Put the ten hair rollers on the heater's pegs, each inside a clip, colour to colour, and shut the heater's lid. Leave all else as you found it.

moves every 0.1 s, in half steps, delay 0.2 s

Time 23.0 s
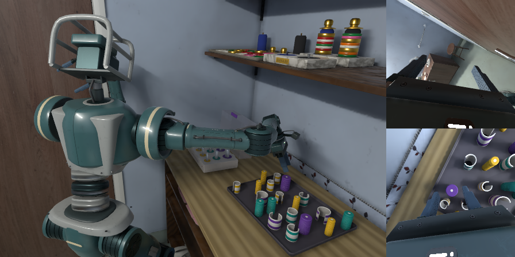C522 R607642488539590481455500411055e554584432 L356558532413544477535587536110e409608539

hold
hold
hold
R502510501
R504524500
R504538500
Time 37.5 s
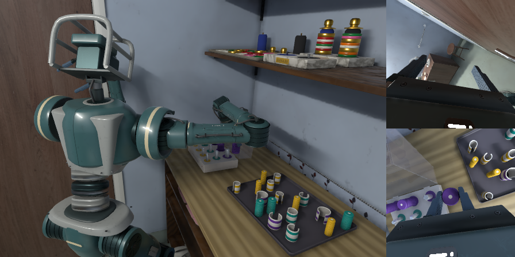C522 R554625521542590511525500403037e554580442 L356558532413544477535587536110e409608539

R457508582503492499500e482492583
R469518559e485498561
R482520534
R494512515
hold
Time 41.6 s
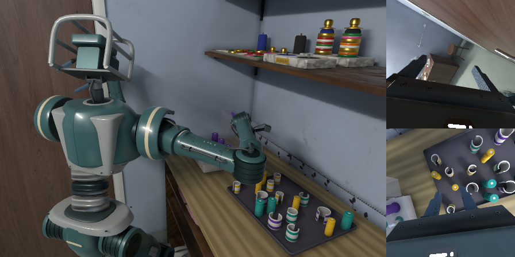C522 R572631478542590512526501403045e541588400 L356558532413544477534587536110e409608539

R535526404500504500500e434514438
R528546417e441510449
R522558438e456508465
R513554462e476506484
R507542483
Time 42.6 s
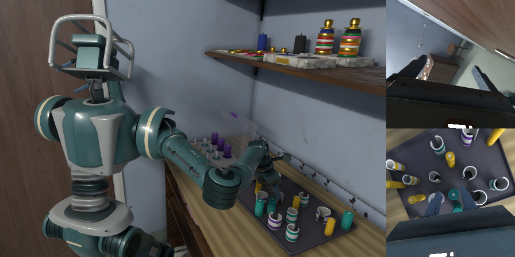C522 R582646450542590510523501403045e521593380 L356558532413544477534587536110e409608539

R502536494
R501542496500500500495
R498536499e501510503
R498526499
R500514500
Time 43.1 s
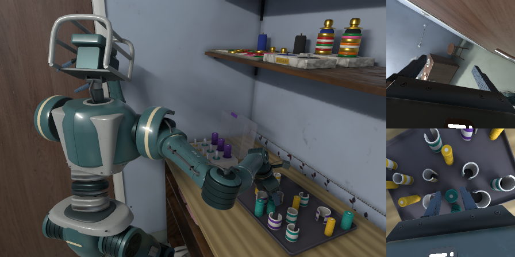C522 R582654449542590510523500403041e521593380 L356558532413544477534587536110e409608539

hold
hold
R500498500500500500487
R500500500
hold
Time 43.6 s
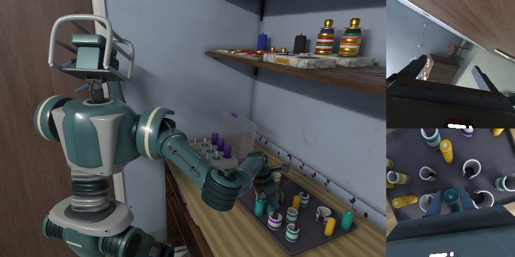C522 R582657449542590510523500403036e521594380 L356558532413544477534587536110e409608539

hold
R500502500500502500496
hold
R500502500500500500500
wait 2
R500486500
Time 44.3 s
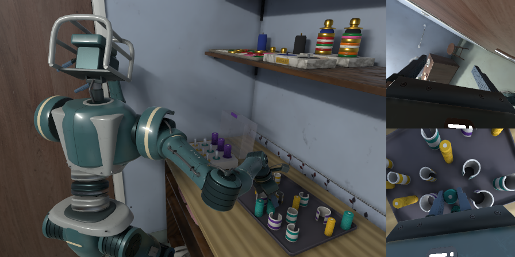C522 R582656449542590510523500403030e521594380 L356558532413544477535587536110e409608539

R500466500
R500442500
R499424504e497494497
R494412515e509492506
R486408529e519492512
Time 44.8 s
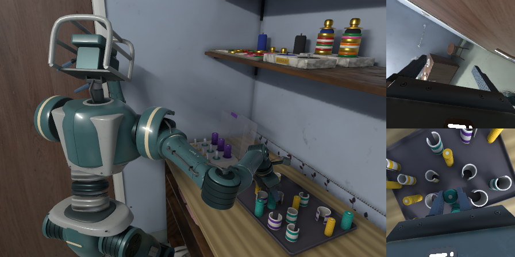C522 R582647449542590510523501403030e520593379 L356558532413544477534587536110e409608539

R473420554e538490528
R462440575e554488543
R455464588500498500500e561490554
R453480593
R450490596500498500500
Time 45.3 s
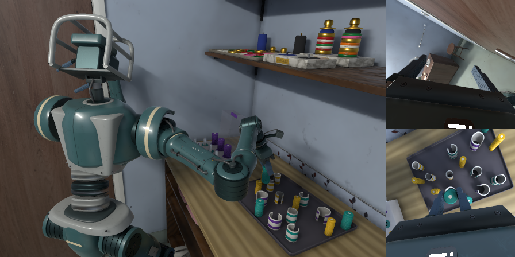C522 R575627462542590510523500403030e528590385 L356558532413544477534587536110e409608539

R450498596499498502500
R449500598499496502500
R450502596
R450500596500498500500
R450500596
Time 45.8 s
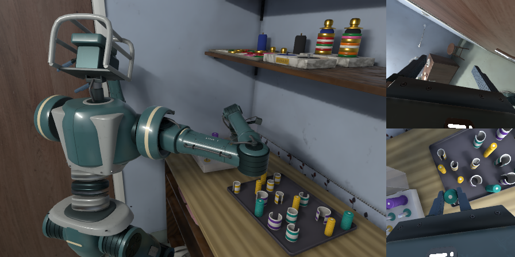C522 R562625488541590511525500403030e545585406 L356558532413544477534587536110e409608539

R450500596502498501500
R450502596502496501500
R450500596500496500500
R450500596
R450500596500498500500e488484613
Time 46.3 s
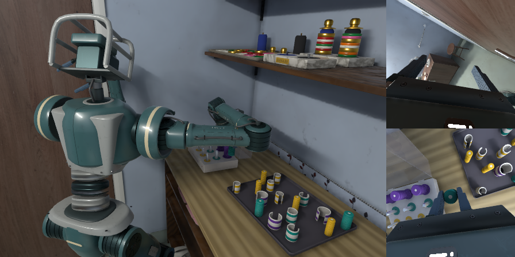C522 R548625515541590512527500404030e554582436 L356558532413544477535587536110e409608539

R450500596
R451498597503496499500
R450500596
R450502596
R450502596500498500500
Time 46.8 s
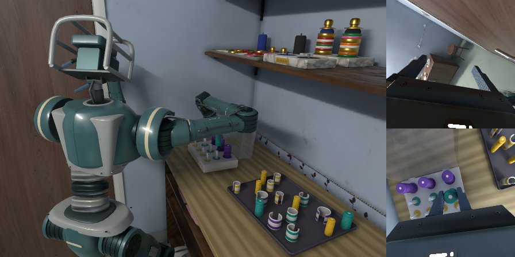C522 R535625541541590513529500404030e550578467 L356558532413544477535587536110e409608539

R451500597
R451500597503496499500
R454504591
R457510582
R470516561
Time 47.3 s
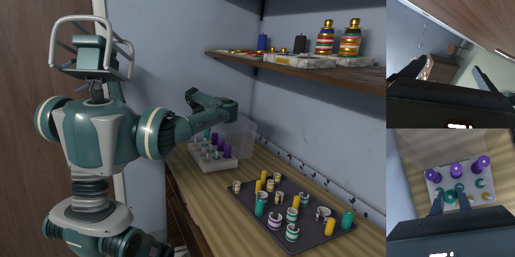C522 R521626567541590513531500405030e536578493 L356558532413544477535587536110e409608539

R484520537
R495514513
hold
R502500501
hold
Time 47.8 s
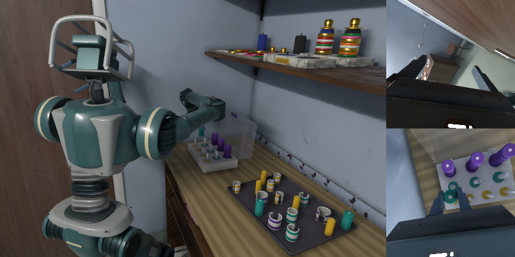C522 R515629579541590514531500405030e525580504 L356558532413544477535587536110e409608539

hold
R513506501
R526512504
R528520505
R520524504
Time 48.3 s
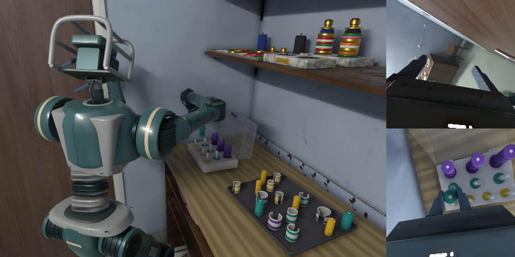C522 R517630579541590514531500405030e526580503 L356558532413544477535587536110e409608539

R510524502
R504524501
R500532500
R498542499
R498542499
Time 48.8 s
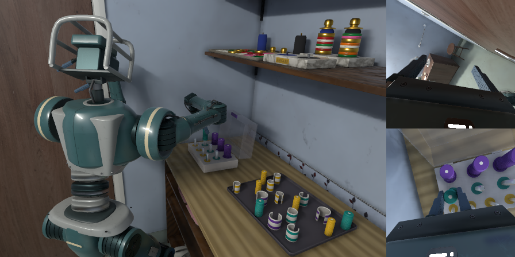C522 R521637580541590514531500405030e526583503 L356558532413544477534587536110e409608539

R500534500500500500515
R500518500
hold
hold
hold
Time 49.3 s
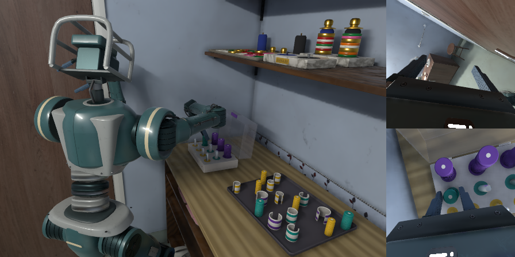C522 R521645580541590514531500405044e526588503 L356558532413544477534587536110e409608539

hold
R500462500
R502428494
R513430462e532458472
R527458427
R536478409499502502500
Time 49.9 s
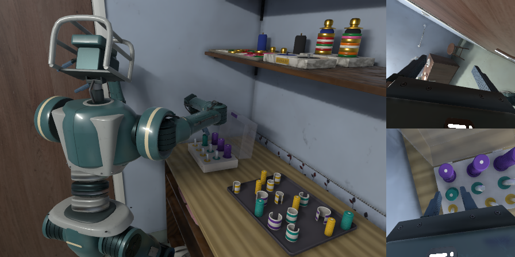C522 R521635578541590514531501405045e527584502 L356558532413544477535587536110e409608539

R538490403499504502500
R537496401497506501500
R537500399498506499500
R537500399500506500500
R537500399499508502500
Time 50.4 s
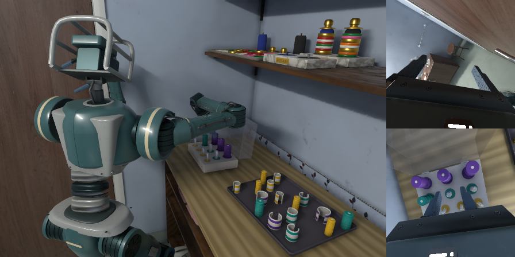C522 R530630554541590513529501404045e543580484 L356558532413544477534587536110e409608540

R537500401497508501500
R537502401498508499500
R537502401498508499500
R537500399499506502500
R537500401499506502500e504502390
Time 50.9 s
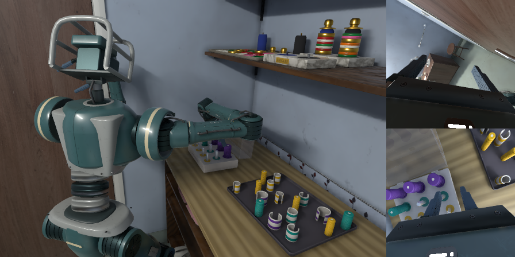C522 R540630527542590510523501403045e553581458 L356558532413544477534587536110e409608540

R536500402498508499500
R536500402498508499500
R537500401500506500500
R537498401500506500500
R536500402500508500500
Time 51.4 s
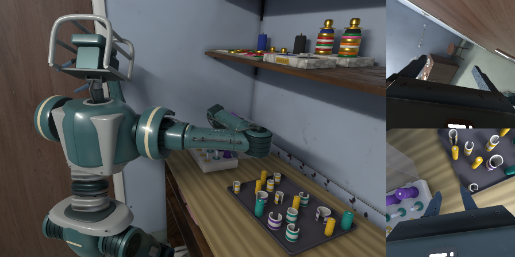C522 R550631500542590508517500401045e553583429 L356558532413544477534587536110e409608539

R538500403498508499500e447516393
R539500401498506499500
R536502402500506500500
R536506402500508500500
R535516404e419510421
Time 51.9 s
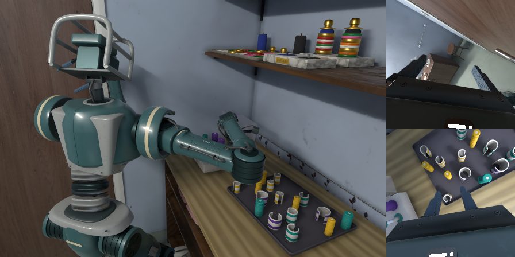C522 R560631473543590505511500401045e540587398 L356558532413544477534587536110e409608539

R534528408500504500500e420510435
R528544423500504500500e432510450
R523556440e448508467
R513554466
R506540485498502499500
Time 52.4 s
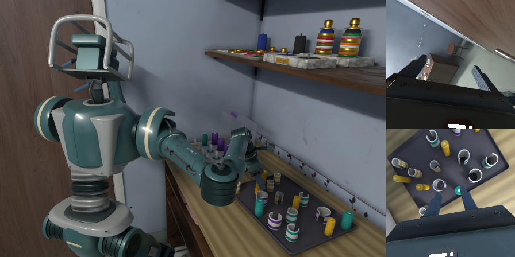C522 R568638449543590503506501400045e519589378 L356558532413544477534587536110e409608539

R501520496
hold
R500500500
hold
R500502500
R499512497
R500524496
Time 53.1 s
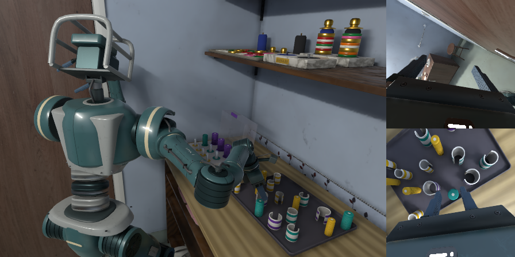C522 R569646446543590502505500400045e516589376 L356558532413544477534587536110e409608539

R500536496
R501542498502500501495
R500538500
R500528500e501514503
R500514500e498512499
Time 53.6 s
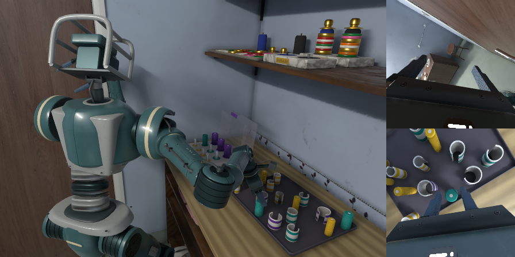C522 R569653445543590503505500400044e516590376 L356558532413544477535587536110e409608539

Re500502500
hold
R500500500500500500487
hold
hold
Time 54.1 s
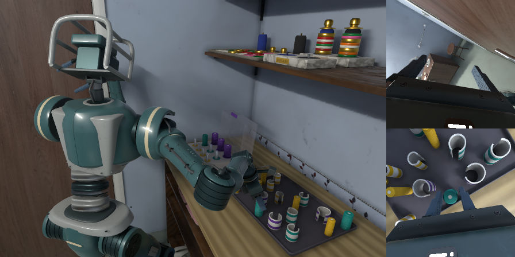C522 R569657445543590503505501400040e516591377 L356558532413544477535587536110e409608539

hold
hold
R500500500500500500495
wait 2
R500486500
R500466500
R500442500
